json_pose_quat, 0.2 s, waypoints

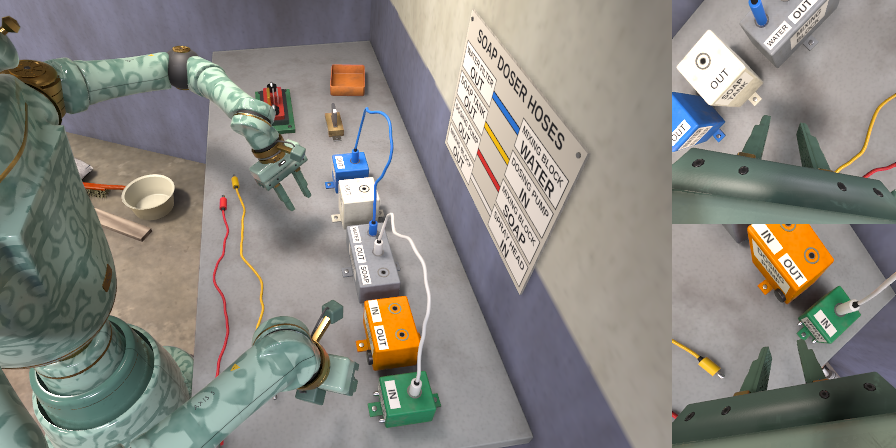R 578 -302 944, 37 19 -91, 85 -46 25, 36. L 554 130 950, 35 -18 -92, -82 -54 -21, 38. Base. Camera 524 -644 1690, 10 68 -73, 99 -15 0
{"right": {"position": [0.578, -0.302, 0.944], "rotation": [0.021, 0.827, 0.521, 0.212], "gripper": 0.036}, "left": {"position": [0.554, 0.130, 0.950], "rotation": [0.009, -0.854, 0.480, -0.200], "gripper": 0.038}, "base": [0.000, 0.000, 0.000]}

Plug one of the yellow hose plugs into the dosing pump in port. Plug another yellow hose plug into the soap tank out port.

{"right": {"position": [0.551, -0.284, 0.947], "rotation": [0.063, 0.797, 0.589, 0.123]}, "left": {"position": [0.520, 0.165, 0.952], "rotation": [0.052, -0.835, 0.536, -0.110], "gripper": 0.039}}
